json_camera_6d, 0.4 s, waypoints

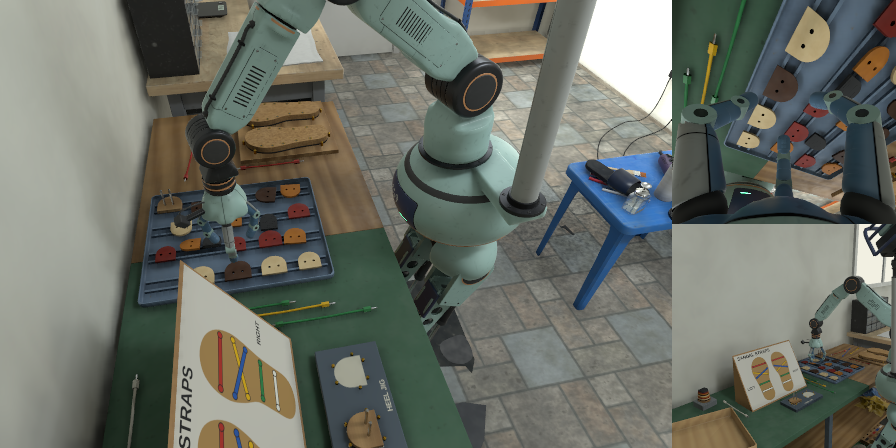R -218 38 970, 0 73 69, -20 -67 71, 66, tips 0 -41 146, 35 20 147, -36 21 146. Base. Camera 797, 0 -73 -69
{"arm": {"position": [-0.218, 0.038, 0.970], "rotation": [-0.979, 0.140, -0.148, -0.204, -0.674, 0.710], "gripper": 0.066, "thumb": [0.000, -0.041, 0.146], "index": [0.035, 0.020, 0.147], "middle": [-0.036, 0.021, 0.146]}, "base": [0.000, 0.000, 0.000]}

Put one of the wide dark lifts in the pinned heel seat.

{"arm": {"position": [-0.219, 0.097, 1.026], "rotation": [-0.980, 0.135, -0.143, -0.197, -0.674, 0.712], "gripper": 0.066, "thumb": [0.000, -0.042, 0.146], "index": [0.036, 0.021, 0.147], "middle": [-0.036, 0.021, 0.146]}, "base": [0.000, 0.000, 0.000]}
